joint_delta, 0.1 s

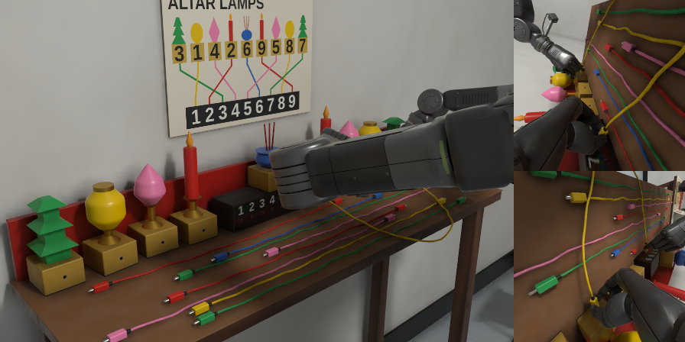R joints 78 56 -83 69 102 -52 -112, 616 -397 38, 63 -24 -74, -13 90 -41, 1, tips 16 35 124, 16 58 125, 6 45 63, -10 43 56, -22 42 50. L joints 75 10 -87 73 52 -35 -28, 608 -102 37, 63 2 -78, -3 100 0, 0, tips 12 -37 125, 16 -58 126, 7 -45 62, -10 -43 56, -22 -42 51. Torso joints 262. Base. Camera -154 809 469, 70 -64 -30, -68 -74 -1

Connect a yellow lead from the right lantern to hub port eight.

R497486503473506494483499t500510497i501491497m500500500r500500500l500500500 L498495498481512512483500t501487496i502512496m500500501r500500500l500500500 B500500500
